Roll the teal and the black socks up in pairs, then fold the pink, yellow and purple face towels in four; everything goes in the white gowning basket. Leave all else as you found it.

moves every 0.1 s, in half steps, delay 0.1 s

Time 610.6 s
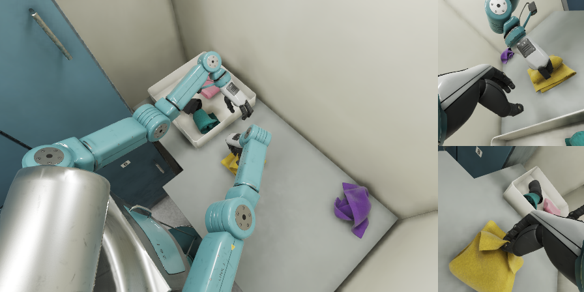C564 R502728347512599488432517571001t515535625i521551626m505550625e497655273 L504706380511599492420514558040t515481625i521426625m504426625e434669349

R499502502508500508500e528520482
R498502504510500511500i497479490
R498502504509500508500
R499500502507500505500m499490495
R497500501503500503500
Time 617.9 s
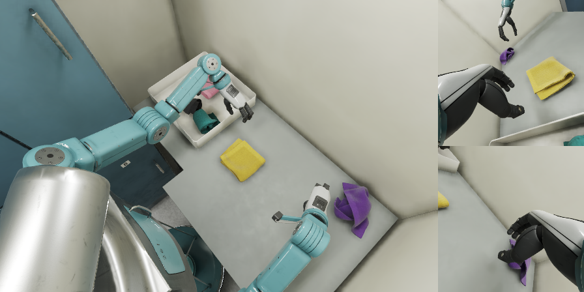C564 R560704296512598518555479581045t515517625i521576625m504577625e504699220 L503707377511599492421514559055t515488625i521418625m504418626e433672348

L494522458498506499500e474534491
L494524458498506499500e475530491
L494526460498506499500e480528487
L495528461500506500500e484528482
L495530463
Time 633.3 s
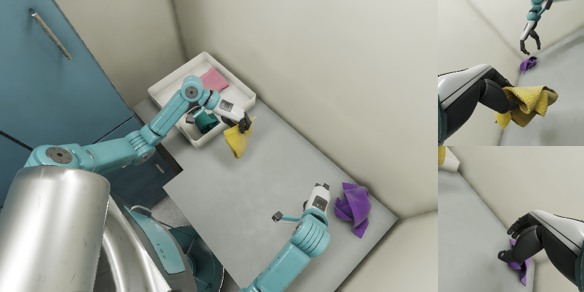C564 R560704296512598518555479581045t515517625i521576625m504577625e504700220 L506693355533594489411535528008t512471625i522450626m507446627e417691338

L513498556500470500500e514500493
L514498587501452498500e518498493
L511500614501438498500e518496493
L501500632500430496500e524496491
L488500641502424495500e525496489
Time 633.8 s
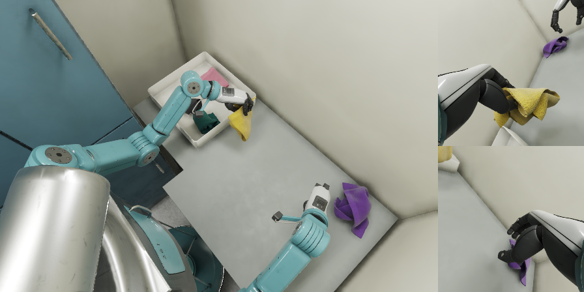C564 R560704296512598518555479581045t515517625i521576625m504577625e504700220 L509693376535594502407535492007t510471624i522451625m507446627e421690336

L475504637502424495500e525496487
L464506626504430495500e523494486
L460506607507438494500e523496488
L463506584506450496500e518498488
L469506561505462498500e515498491
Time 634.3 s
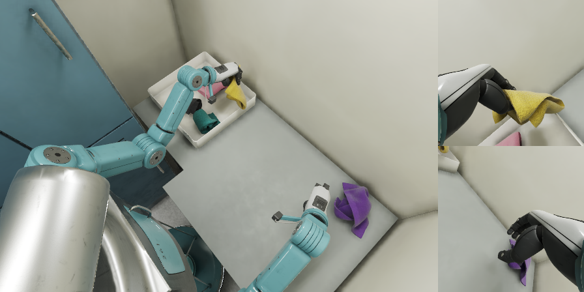C564 R560704296512598518555479581045t515517625i521576625m504577625e504699220 L501694410532591525430540441006t506470624i522452625m507446627e427689334

L480504535504476500500e510498493
L489500515e504500495
Lm498515493
hold
hold
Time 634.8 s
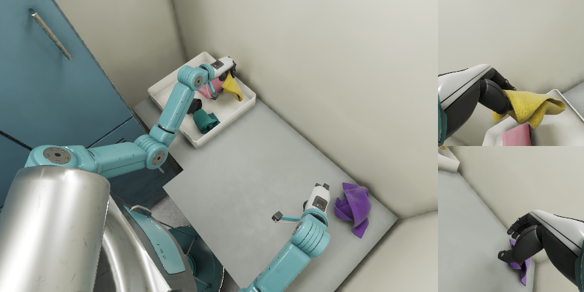C564 R560704296512598518555479581045t515517625i521576625m504577625e504700220 L497695417528591531439542433005t505470624i521453625m509446627e429688333

hold
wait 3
L503504503
L506506507501500498500e492498509
L509510510e487498514
L509516515503500499500e486496516
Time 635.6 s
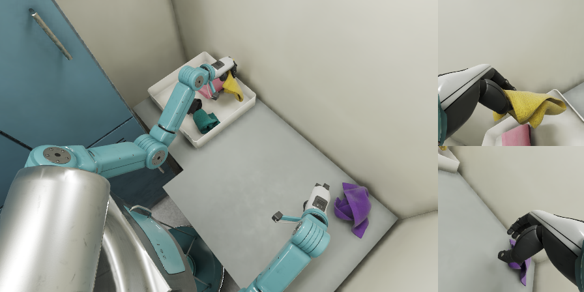C564 R560704296512598518555479581045t515517625i521576625m504577625e504700220 L498696417529591531439542433005t505470624i521453625m509446628e429688333

L512520516503500499500e486494518
L512522516503500497500e484494521
L511526516e482496521
L509528515501500498500e483496519
L509528510501500498500e484494517
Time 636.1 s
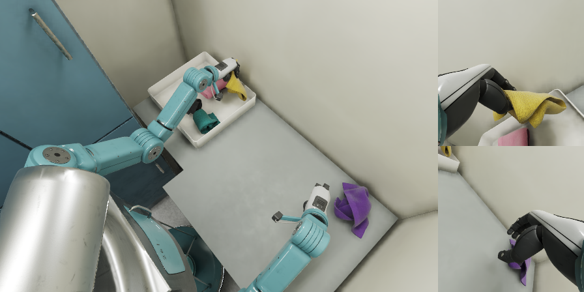C564 R560704296512598518555479581045t515517625i521576625m504577625e504700220 L501701421530589533440545434005t506470624i521453625m509446628e425687338

L508530508503500499500e485494515
L505532509503500499500
L506534507501500498500
L507532505501500498500
L502528501
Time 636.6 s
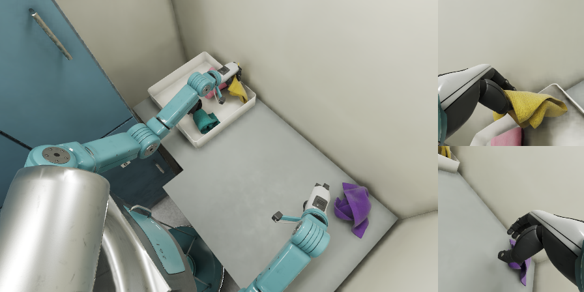C564 R560704296512598518555479581045t515517625i521576625m504577625e504700220 L503709424531589534441546434005t506470624i522453625m509446628e422686341

L493522495
L488520488499500502500
L481518483497500501500
L477516479497500501500
L474518480497500503500
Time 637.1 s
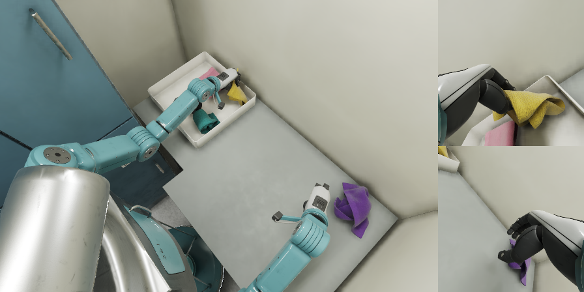C564 R560704296512598518555479581045t515517625i521576625m504577625e504700220 L501715422531589534441546434005t506470624i522453625m509446628e421688339

L478518481
L479520482497500503500
L481520483
L481522483497500503500
L482522486497500503500
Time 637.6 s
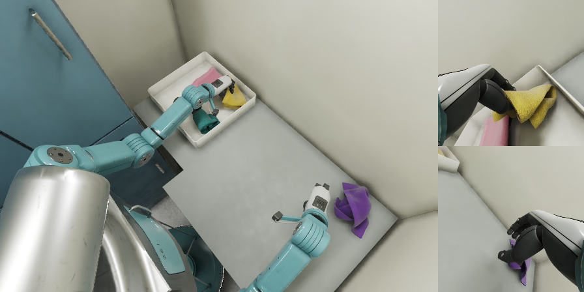C564 R560704296512598518555479581045t515517625i521576625m504577625e504700220 L495721417529590532440543433005t506470624i521453625m509446628e415693336

L482522486496500505500
L485524485496500505500
L487524485496500505500t512466488
L487526485496500505500
L490524489496500505500
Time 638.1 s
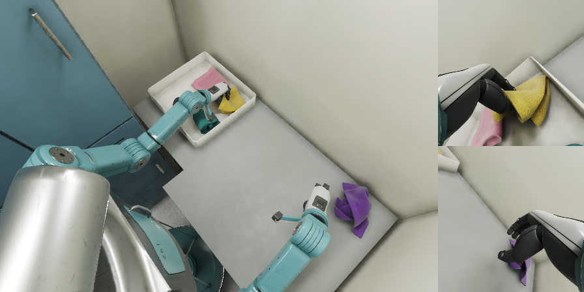C564 R560704296512598518555479581045t515517625i521576625m504577625e504700220 L491727413526592529438539431005t505470624i521453625m509446628e411696333

L492522492496500505500
L496518494i497519490
L498514495497502501500
L499508497
Lm496515492
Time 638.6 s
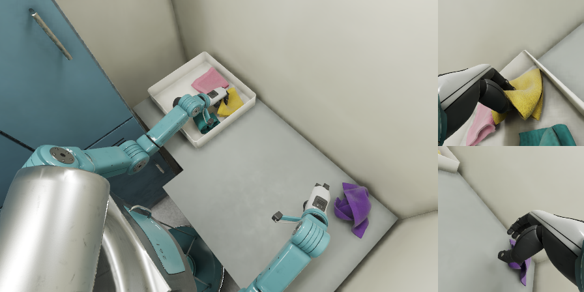C564 R560704296512598518555479581045t515517625i521576625m504577625e504700220 L489732411523594526437535431005t505470624i521453625m509446628e410697332

hold
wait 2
L499502497497500503500t512470490i498514493m495513493
L495502496496500505500t510488497i500496500m495499497
L493502495495500507500t510510501i500475502m497480500
L493500495493498506500t510518501i500472501m499477500
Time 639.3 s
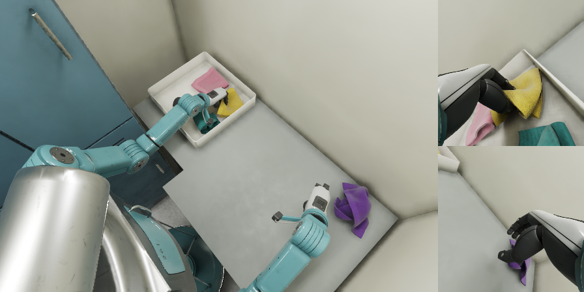C564 R560704296512598518555479581045t515517625i521576625m504577625e504700220 L488732410522594524436533430007t505470624i521450625m505444627e410697332

L497498497494498504500t508519500i499476499m499482498
L498498495494500504500t503511499i499483498m499488497
L496498494496500505500t501503499i500494499m500495498
L495496496496500505500t499500500i500499500m500498500
L495496496493500506500t499499500
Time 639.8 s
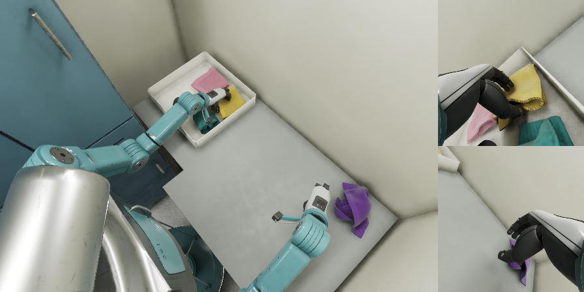C564 R560704296512598518555479581045t515517625i521576625m504577625e504700220 L487732408517596520435526428054t516488624i521418625m504419625e410697332

L497496497493500506500
L497498497496500505500i500501500m500501500
L495498496496500505500
L495496496496500505500
L495496496494500504500
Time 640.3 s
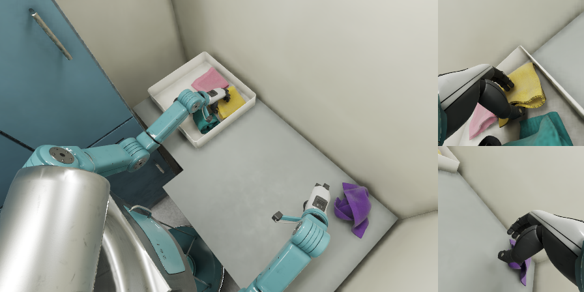C564 R560704296512598518555479581045t515517625i521576625m504577625e504700220 L485731407513598515434520427052t515487624i521420625m504420625e411696334

L497498497493500506500
L495496496
L494496493497500503500
L493494490
L490488489
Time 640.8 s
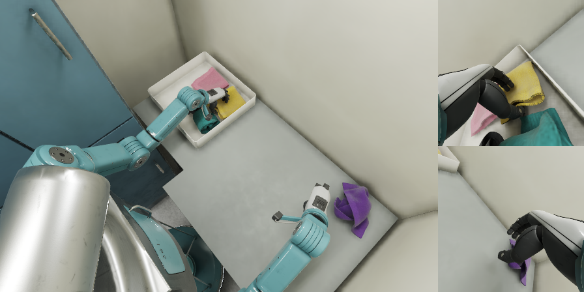C564 R560704296512598518555479581045t515517625i521576625m504577625e504700220 L484730406509599511434514426052t515487624i521420625m504420625e411695334

L487484485
L490478489
L492472492
L495468496
L497466497
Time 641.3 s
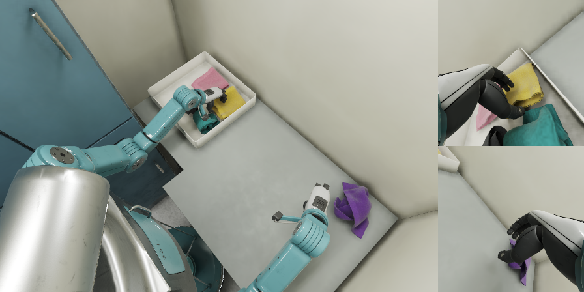C564 R560704296512598518555479581045t515517625i521576625m504577625e504700220 L482725403509599510434514426052t515487624i521420625m504420625e408696333

L499462497
L499464497
L500464500
L502464501
L502464501
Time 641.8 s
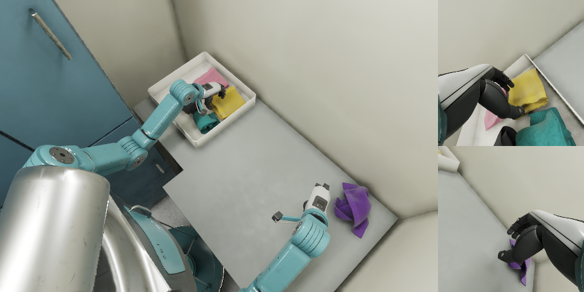C564 R560704296512598518555479581045t515517625i521576625m504577625e504700220 L481716402509599510434514426052t515487624i521420625m504420625e409695335

L501466503
L503468503
L503472503
L501480503
L501486503
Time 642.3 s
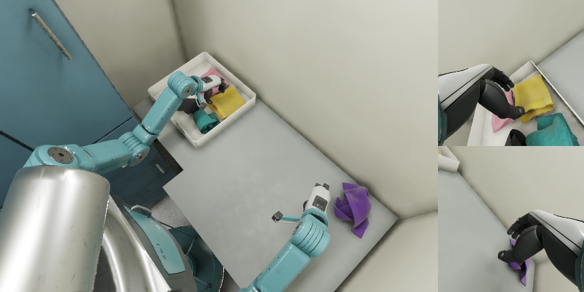C564 R560704296512598518555479581045t515517625i521576625m504577625e504700220 L482707403509599510434514426052t515487624i521420625m504420625e411693338

hold
hold
hold
R500500500500502500500
R503504499501506503500
R508508497502512505500e498502499
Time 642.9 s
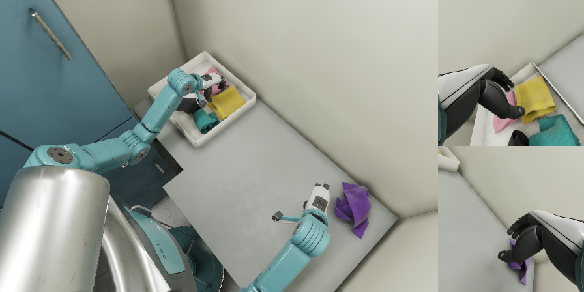C564 R560704296512598518555479581045t515517625i521576625m504577625e504700220 L482705403509599510434514426052t515487624i521420625m504420625e411692339

R516512494506520507500e498502495
R521516492509530510500e494504493
R525522487510538513500e492504494
R529526484513544515500e490506493
R534528482517550512500e488508493
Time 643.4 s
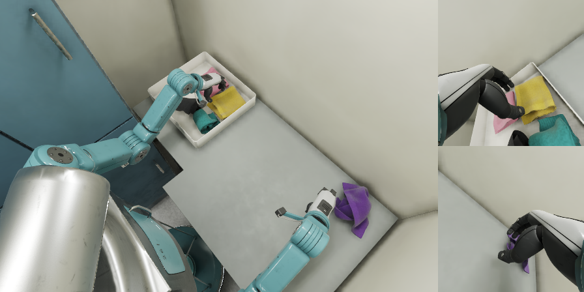C564 R564708294508597521573480566045t515517625i521576625m504577625e503700219 L482705403509599510434514426052t515487624i521420625m504420625e411692339

R539530480521554511500e487508490
R541530476524556510500e485508489
R543532471526560509500e483508488
R542530468530560507500e483508488
R541528466533558504500e481508487
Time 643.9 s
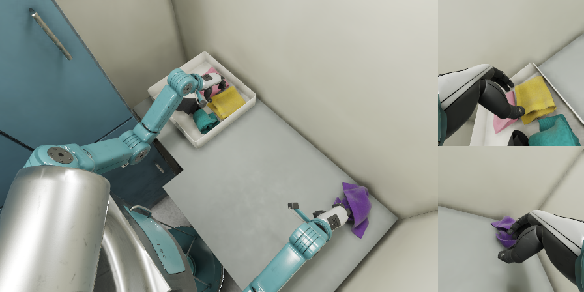C564 R575716289512593536596481518045t515517625i521576625m504577625e499702217 L482705403509599510434514426052t515487624i521420625m504420625e411692339

R540526463535556500500e480508487
R536526463537554496500e480508487
R531522464538548493500e481508487
R526518466538542493500e481508487
R521514468536538492500e483506488
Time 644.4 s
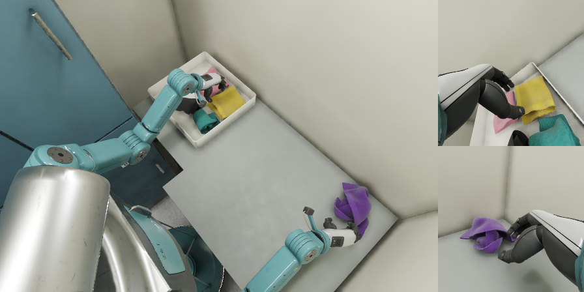C564 R586722280535578553592483464045t515517625i521576625m504577625e494704213 L482705403509599510434514426052t515487624i521420625m504420625e411692339

R516514470534532491500e483504488
R511512474534526491500e484504491
R510512478533520490500e486504492
R505510483527516492500e488504493
R502508486523514493500e490502493
